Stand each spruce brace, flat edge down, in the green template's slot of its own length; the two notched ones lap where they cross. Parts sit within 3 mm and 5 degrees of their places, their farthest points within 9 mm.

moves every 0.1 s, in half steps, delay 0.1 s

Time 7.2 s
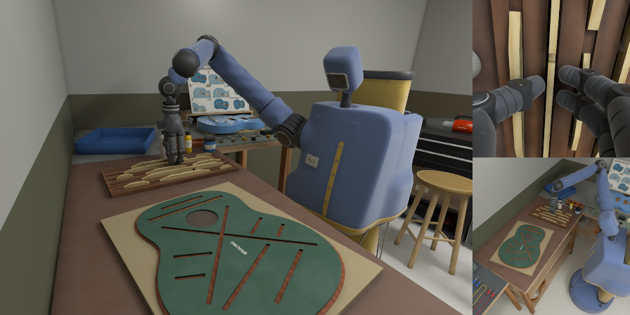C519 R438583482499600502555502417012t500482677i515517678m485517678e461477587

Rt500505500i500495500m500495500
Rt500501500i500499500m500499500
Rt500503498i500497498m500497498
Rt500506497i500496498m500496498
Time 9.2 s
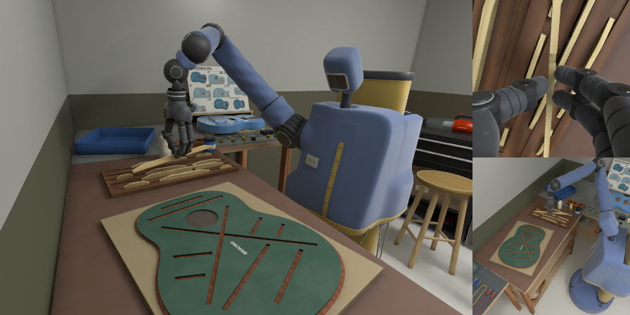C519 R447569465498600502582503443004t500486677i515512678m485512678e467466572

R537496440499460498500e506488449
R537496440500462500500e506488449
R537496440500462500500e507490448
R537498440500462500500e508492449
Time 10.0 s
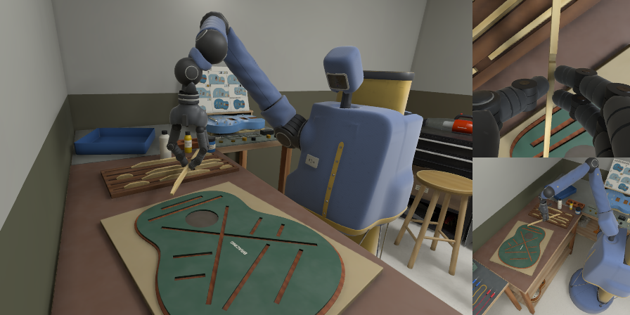C519 R462568439498600502600502497004t500486677i515512678m485512678e473459548

R537498440499462498500e487516448
R537498440499462498500e491516448
R536498441500462500500e506504446
R537496440498462501500e517496445
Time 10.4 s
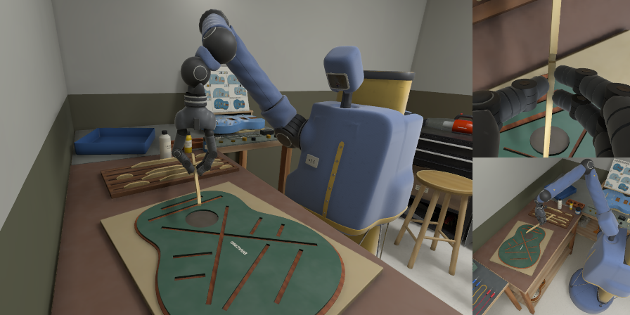C519 R469569427499600502597501525004t500486677i515512678m485512678e473459536

R539494439498460501500
R537498440500460500500
R536498441500462500500
R537498440500462500500
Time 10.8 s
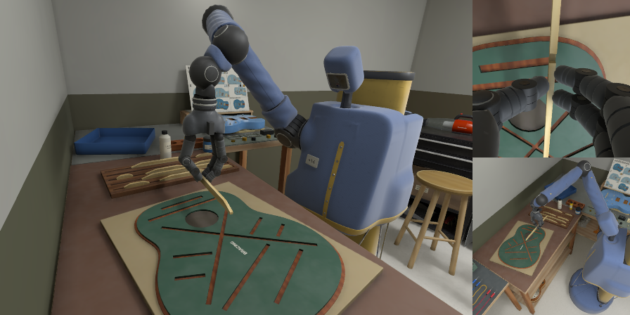C519 R476568414498600501586501551004t500486677i515512678m485512678e478458524

R537498440498462501500e531494446
R537498440498460501500
R537496440500460500500
R537498440500462500500
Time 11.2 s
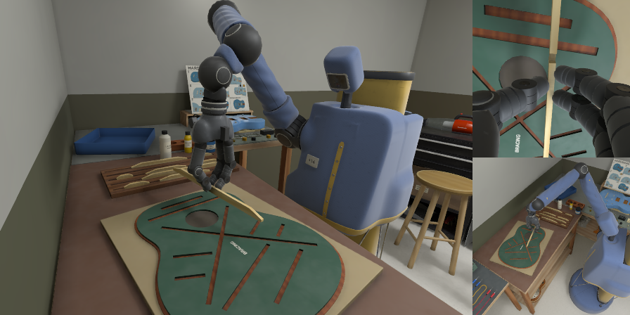C519 R483568401497600501568501573004t500486677i515512678m485512678e485456512

R536500438498462501500
R536502441498462501500
R538506442500462500500
R537510440500462500500e538504444
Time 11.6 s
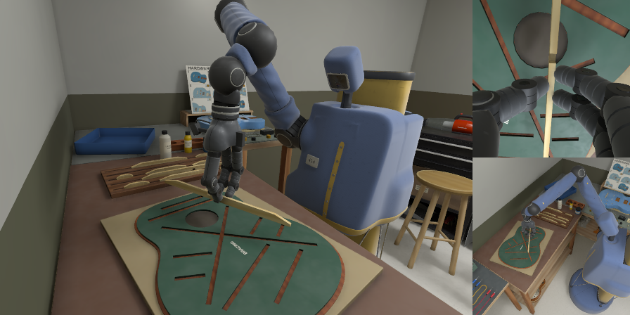C519 R490569388497600500545501589004t500486677i515512678m485512678e492456501

R536514441498462501500
R532518450499468503500
R525524463498476501500
R515524478498484501500
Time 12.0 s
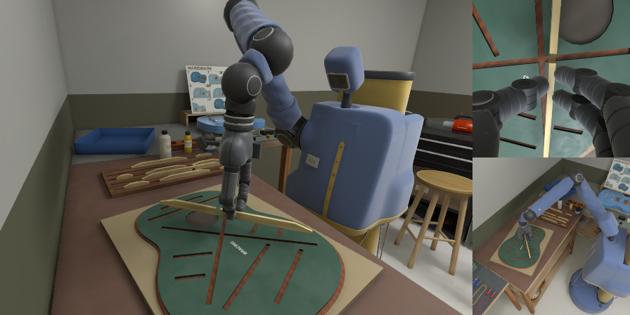C519 R497572376497600500520500598004t500486677i515512678m485512678e500457489

R505520493
R502512499
hold
hold
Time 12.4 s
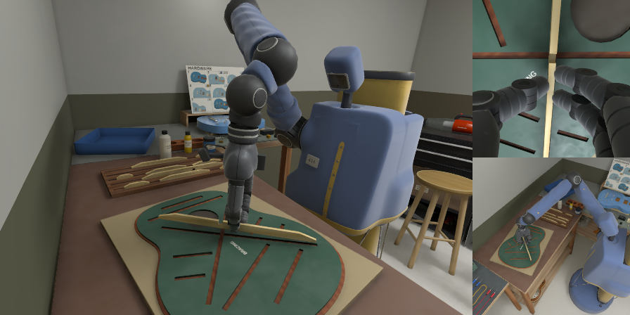C519 R498577373497600499513501599004t500486677i515512678m485512678e500459486

hold
R506502503501500497500m500495498
R507508505500500496500
R505508504
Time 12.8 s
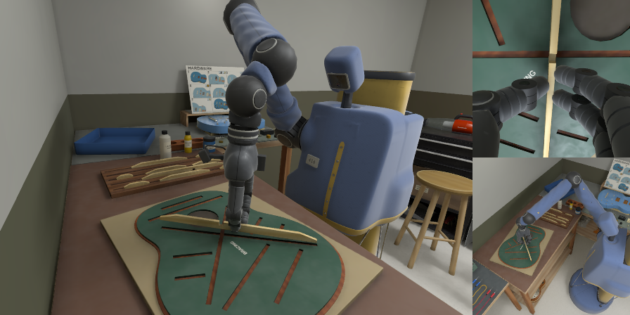C519 R499578374498600499513501599004t500486677i515512678m485512678e499459486

R501504502
R502504499
R503506498
R503508498
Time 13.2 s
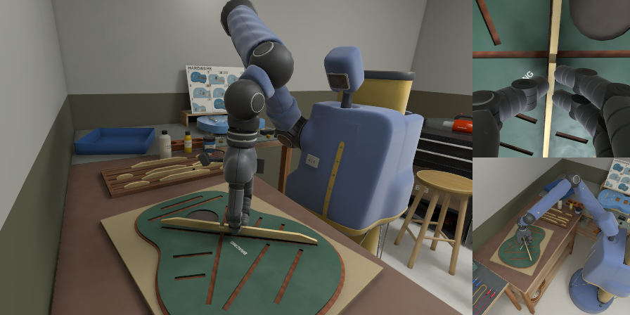C519 R499579374499600499513501599004t500486677i515512678m485512678e497460487

R503508498501500497500
R502506499500500496500
R502504499
R503504501499498498500
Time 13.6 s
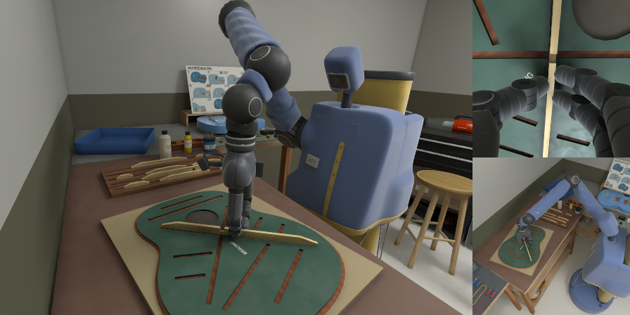C519 R499581374501600499513501599003t500486677i515512678m485512678e495461486

hold
R503504501
hold
hold
R502498499
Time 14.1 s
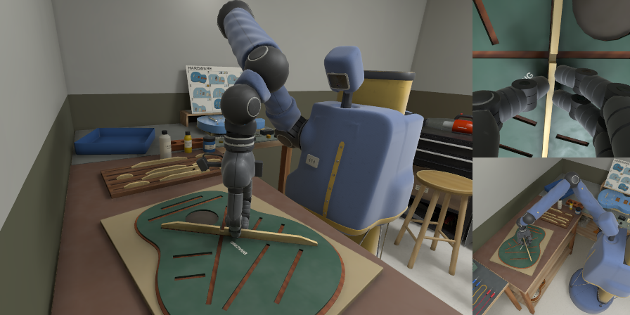C519 R499581374501600499512501599003t500486676i515512678m485512678e494462487

R502494499501500502500
R503488501
R503484501500498504500
R503484501
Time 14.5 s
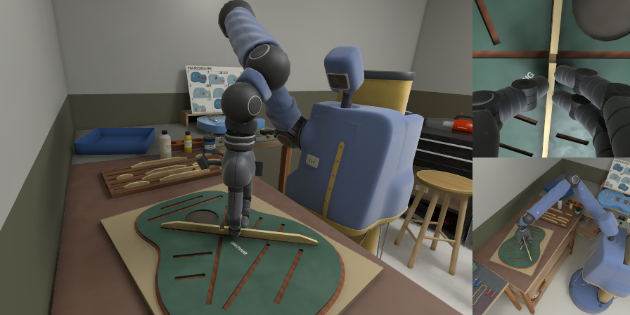C519 R499579374500600499512501599003t500486676i515513678m485512678e496461487

R504486500500498504500
R502490499
hold
hold
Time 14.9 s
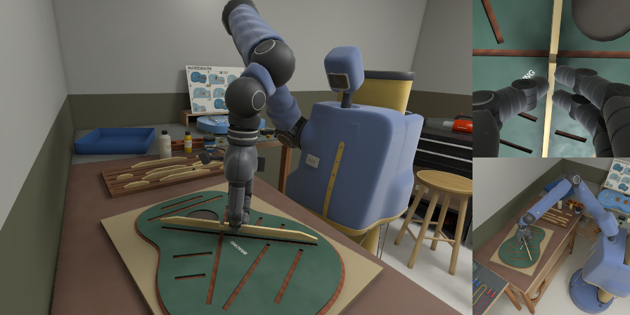C519 R499578374498600499511501599003t500486676i515513678m485512678e498459487

hold
hold
R504502500
R504506500501500502500
R503508501
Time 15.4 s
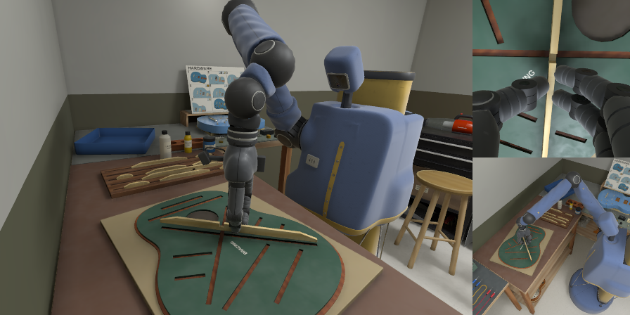C519 R499579374498600499511501599003t500486676i515513678m485512678e498460486

R502506499
R502506499
R503506501499500498500
R504506500500500496500
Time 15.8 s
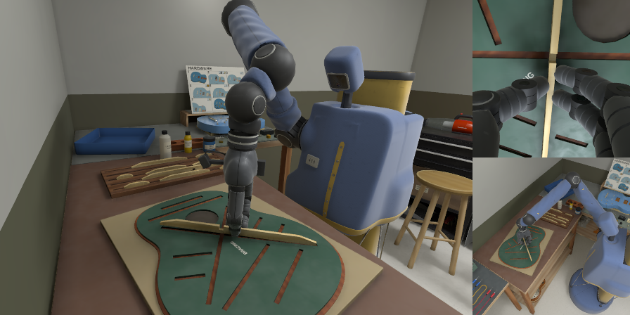C519 R499580374498600499511501599003t500486676i515513678m485512678e498460486

R503504501
R503504501499500498500
R504504500499500498500
hold
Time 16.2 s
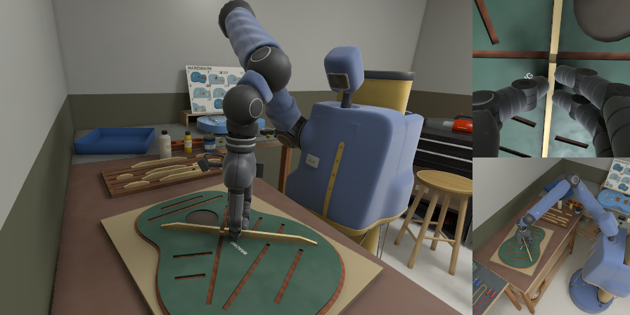C519 R499582374500600499511501599003t500486676i515513678m485512678e495461486

hold
hold
Rt500503499i500498499m500498499
R502496499t500499500i500499500m500499500
Rt500498500i500502500m500502500
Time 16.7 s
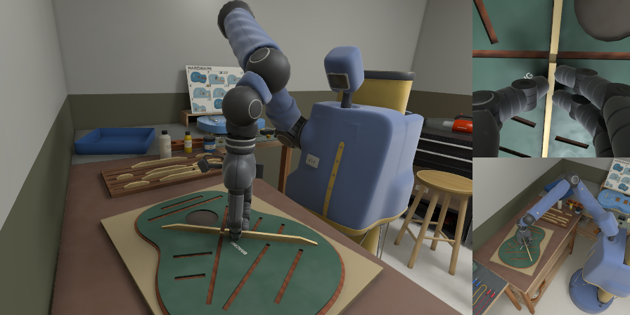C519 R499582374501600499511501599004t500486677i515513678m485512678e495462486

Rt500497500i500503500m500503500
R503498501t500497500i500504500m500504500
Ri500504500m500504500
hold
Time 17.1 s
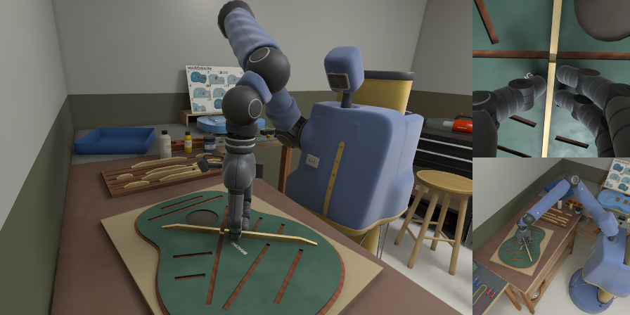C519 R499582374501600499511501599012t500482677i515517678m485516678e495462486

Ri500501500
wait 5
R502496499
R502492499
R503484501
R501474506500504500500
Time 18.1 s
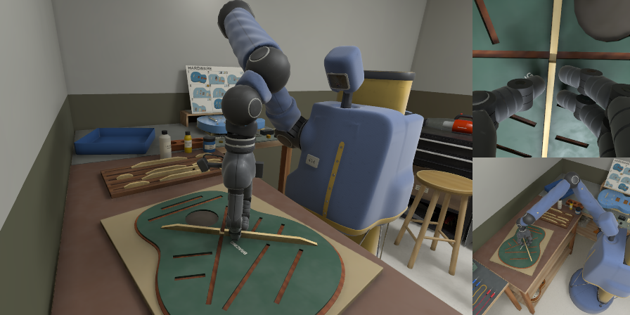C519 R499581374501600499511501599013t500482677i515518678m485517678e495462486

R495464516500512500500
R486464528500522500500
R480470541500532500500e483490539
R477478549500538500500
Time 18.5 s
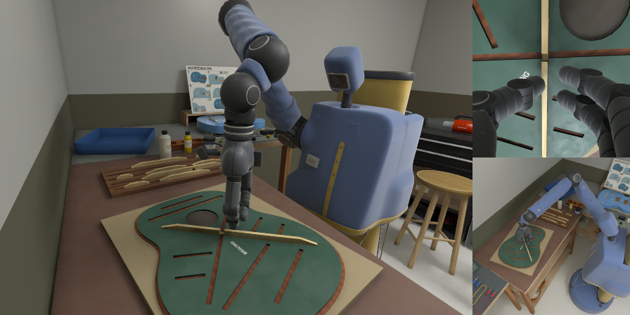C519 R497575377500600499519501598013t500481677i515518678m485517678e494459491

R477482552500538500500
R476486550500538500500
R476490550503538501500
R477494552503540501500
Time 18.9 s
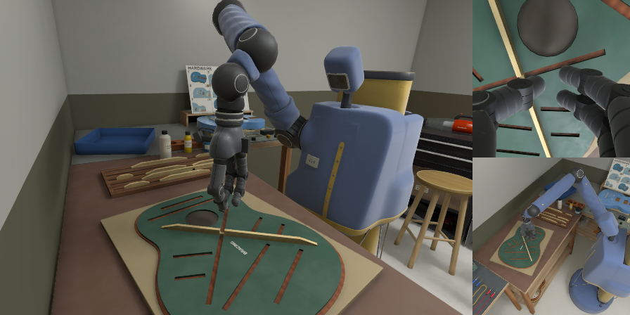C519 R492572387500600498545502589013t500481677i515518678m485517678e488458502

R477496549500540500500
R476496550500538500500
R474498551502538499500e474504540
R477498552503538501500
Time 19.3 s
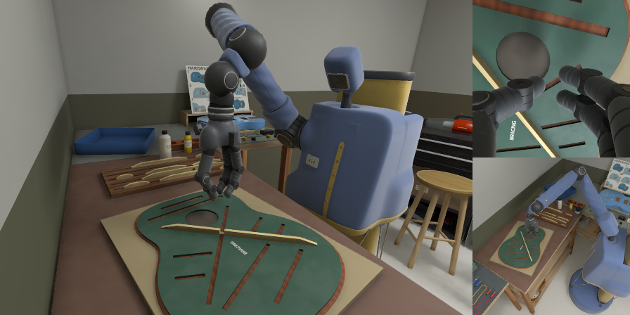C519 R486571398499600498569502573013t500481677i515518678m485517678e481459511

R477498549501538502500
R476498550500538500500
R474498551500540500500
R477498552502540499500
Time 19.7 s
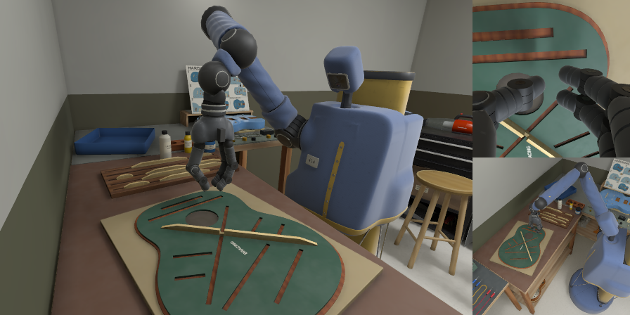C519 R481571409499600499586502551013t500481677i515518678m485517678e476460521

R477498549502538499500
R477498549503538501500e481508543
R476498550501538502500e483506544
R476496550501538502500e482508545
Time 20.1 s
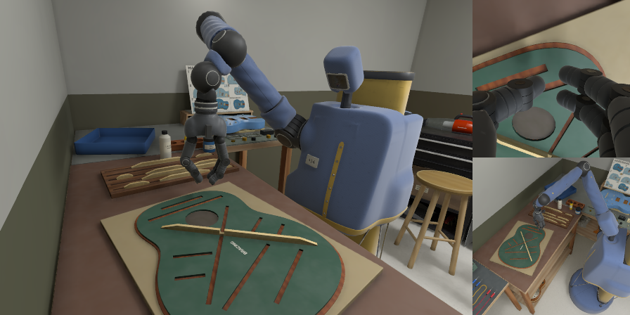C519 R475571420499600499597501524013t500481677i515518678m485517678e471462531

R476498550500538500500e479512544
R476498550502540499500e480512546
R476498550502540499500
R476496550501538502500
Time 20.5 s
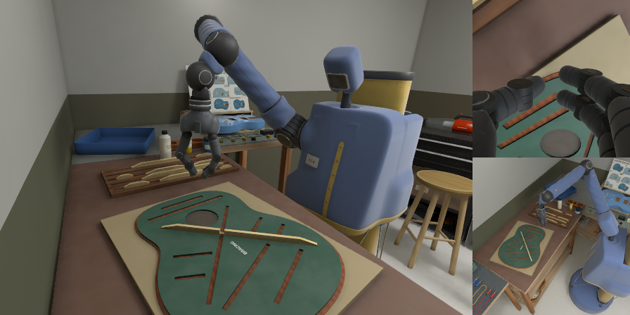C519 R470571431499600500600501496013t500481677i515518678m485517678e467464542

R476498550501538502500
R477498552502538499500
R476498550502538499500e486514545
R476498550500538500500e490512547
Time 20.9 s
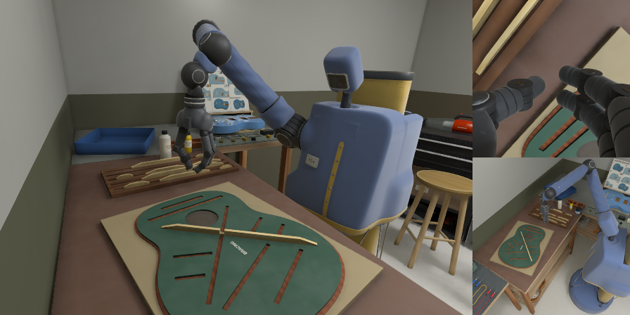C519 R464571442499600500595501469013t500481677i515518678m485517678e463467552

R477500549501538502500e489514545
R476502550501540502500e486518545
R476504550502540499500e492512543
R476504550502538499500e509496545
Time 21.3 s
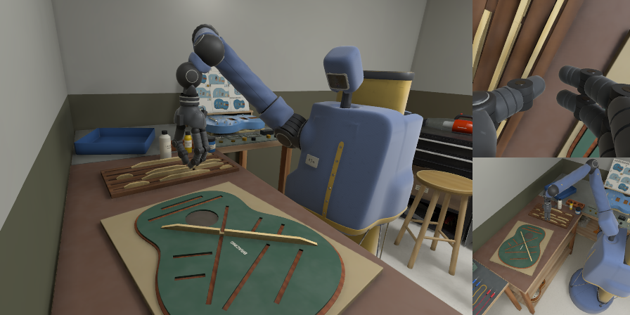C519 R459572453499600501582501443013t500481677i515518678m485517678e461470562

R476506550500538500500e511496544
R480510546501534502500e500508541
R482514538501530502500e489518534
R487514526500520500500
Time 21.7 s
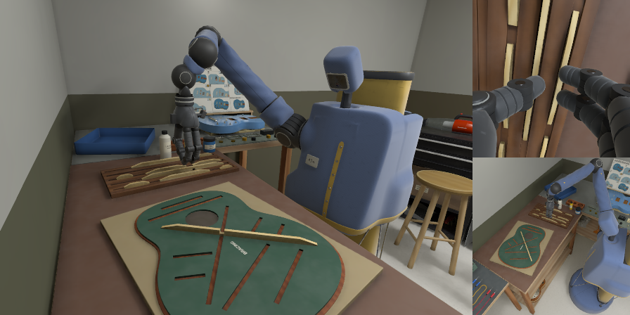C519 R454573463499600501564501423013t500481677i515518678m485517678e463470572

R494514515502510499500
R501512506502504499500
R503506501501502502500
hold
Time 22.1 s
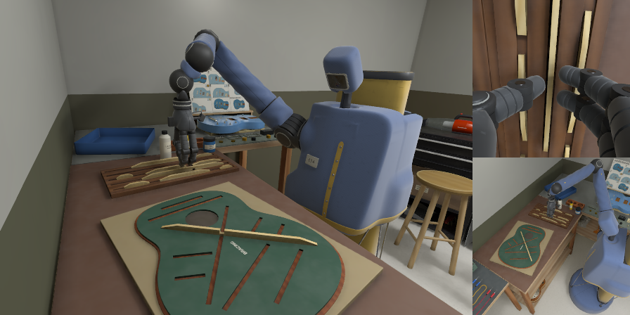C519 R452577467500600502556501417013t500481677i515518678m485517678e461473575

hold
hold
R502504499
R502512499
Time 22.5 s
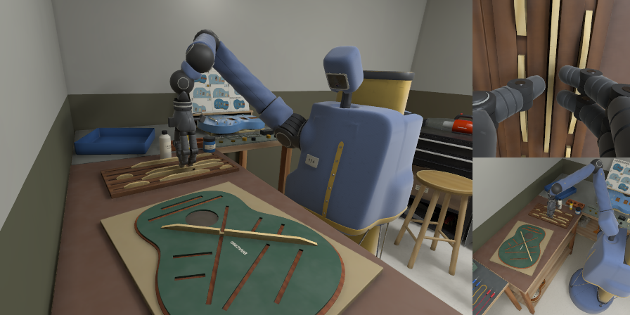C519 R451577467499600502555502417013t500481677i515518678m485517678e461473575

R503518501
R503520501
R503514498
R503508498
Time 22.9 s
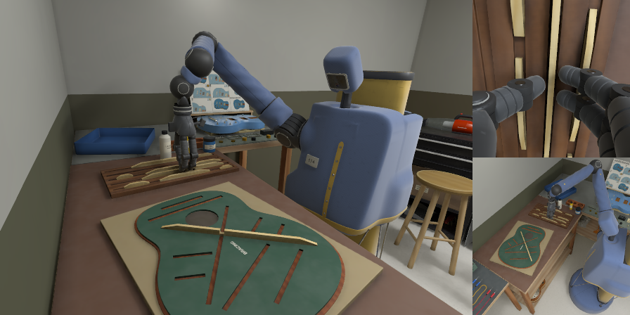C519 R451582467499600502555502417013t500481677i515518678m485517678e459475575

hold
R503500501
hold
hold
Rt500505500i500495500m500496500
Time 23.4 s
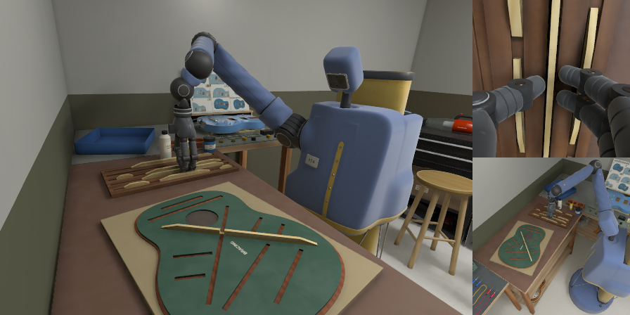C519 R451583467499600502555502417013t500481677i515518678m485517678e458475575

Rt500506500m500495500
Rt500506500i500494500m500495500
Rt500506500i500494500m500495500
Rt500502499i500498499m500499499
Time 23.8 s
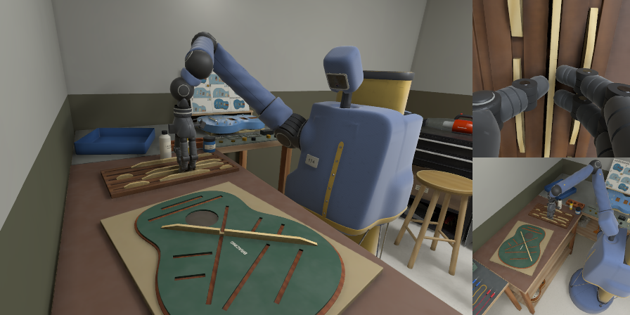C519 R451583467499600502555502417005t500486677i515513679m485514679e458475575

Rt500505497i500496498m500497498
Rt500507496i500495497m500496497
Rt500506497i500496498m500495498
Rt500506497i500495498
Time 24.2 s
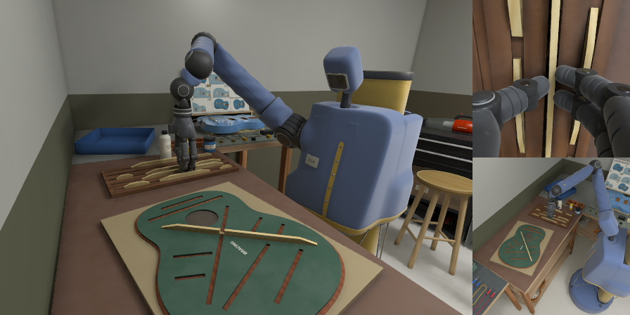C519 R451583467499600502555502417003t500487677i515513678m485513678e458475575

Rt500506498
hold
R503496501
R503488501
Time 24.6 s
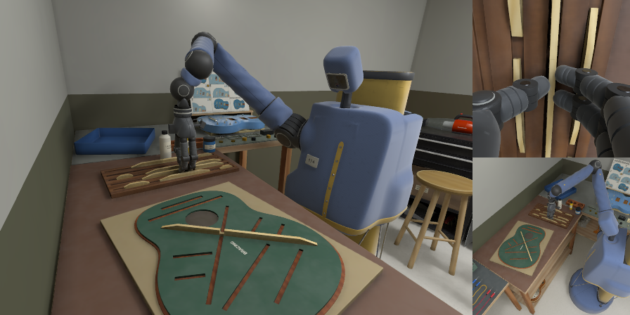C519 R451583467499600502555502417003t500487677i515513678m485513678e458475575

R503478498e507490501
R508462489500496500500e515480494
R513448474500494500500e519474480
R523448448500486500500e520472454
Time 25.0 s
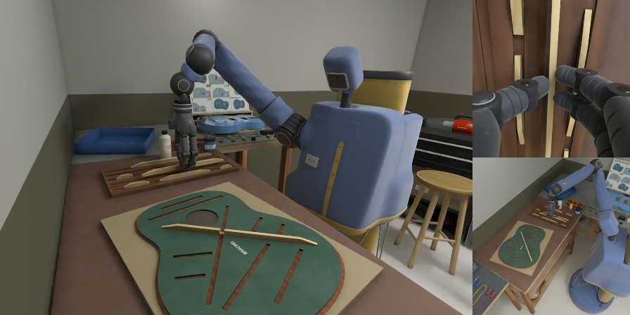C519 R452577466499600502557502418003t500487677i515513678m485513678e460473574

R532456422502480499500e519470427
R538468405502476499500e518472410
R543478400500476500500e516476406
R542488403500474500500e515484409
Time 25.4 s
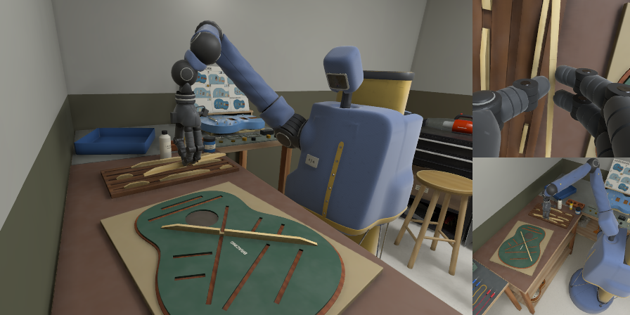C519 R458570449500600503568502427003t500487677i515513678m485513678e465466560

R542492403500474500500e514490407
R541498401499474498500e516494406
R543498400499474498500e520494406
R543498400500474500500e523498407
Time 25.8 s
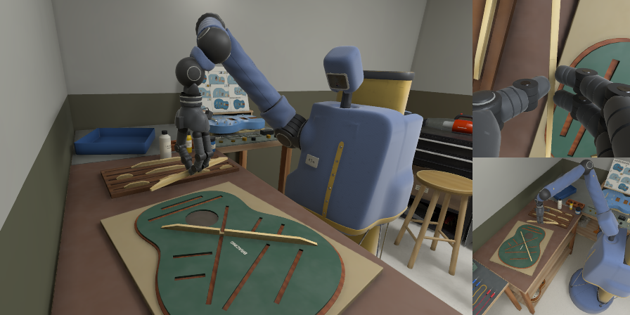C519 R466569428500600503581502441003t500487677i515513678m485513678e469462539

R543496400498476501500e528500406
R543496400498476501500e530500407
R542496403500474500500e535502407
R543498400500474500500e538504405
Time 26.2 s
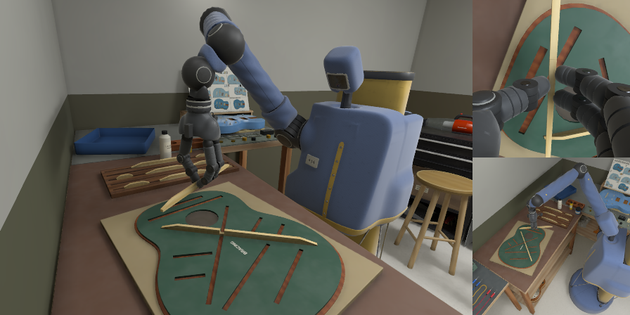C519 R475569405500600504591502459003t500487677i515513678m485513678e478461513

R543498400499474498500e544506406
R543498400500474500500
R541502401498474501500
R543508400498476501500
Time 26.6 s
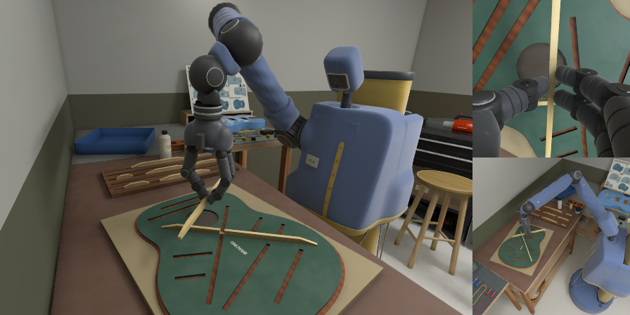C519 R482569386500600505597501475003t500487677i515513678m485513678e486461498

R539512407500476500500
R534520421500480500500e543524425
R527524441498486501500e529522445
R515522469498492501500
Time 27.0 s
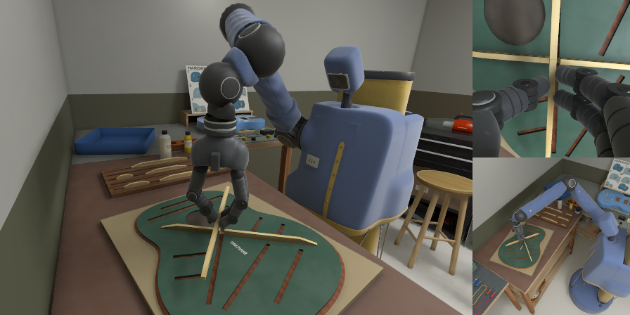C519 R490573368500600505600501490003t500487677i515513678m485513678e497465479

R506518490
R500510500
hold
hold
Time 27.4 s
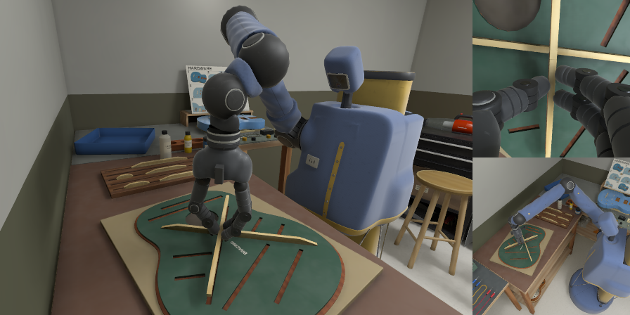C519 R490576365499600505600501493003t500487677i515513678m485513678e498468475

hold
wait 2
R501500502
hold
hold
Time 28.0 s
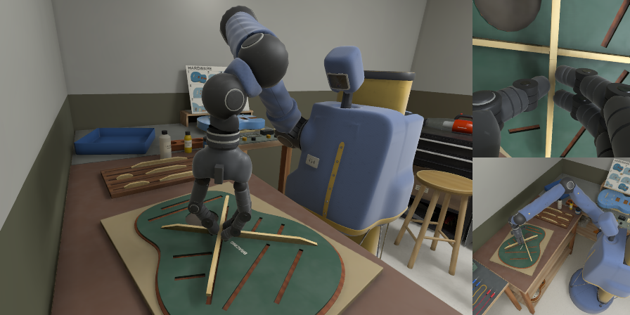C519 R490576365499600504600501493003t500487677i515513678m485513678e497468475

hold
R504502500
R504506500498500501500
R503508501
R503506501
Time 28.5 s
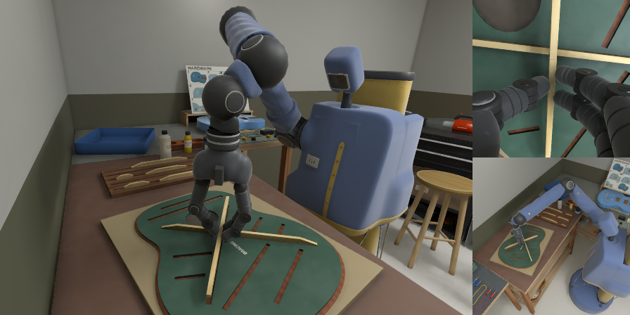C519 R490577365499600504600501493003t500487677i515513678m485513678e497468475

R503506498
R503506498
R503506501
R503508501
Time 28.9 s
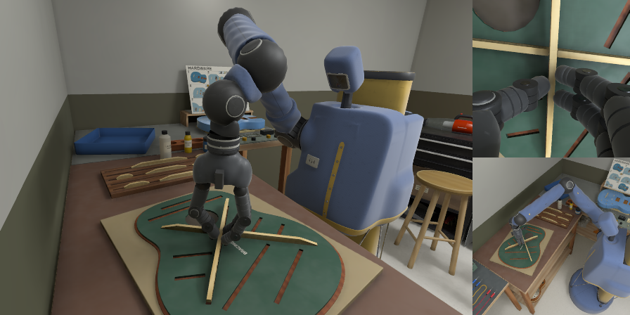C519 R490579365499600504600501493003t500487677i515513678m485513678e495469475

R503508501497500499500
R502506499
R503504501497500499500
R503506501496500500500
